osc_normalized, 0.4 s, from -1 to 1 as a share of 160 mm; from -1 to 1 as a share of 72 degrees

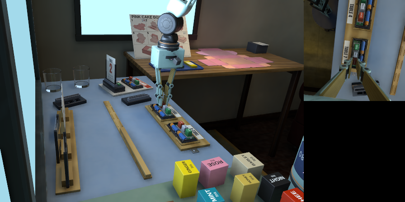R 638 -332 921, 1 0 -100, 95 33 0, 15. Base. Camera 771 754 1402, -7 -91 -41, -100 5 7

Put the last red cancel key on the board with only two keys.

[0.001, 0.000, -0.014, 0.000, 0.000, 0.000, 0.85, 0.000, 0.000, 0.000]
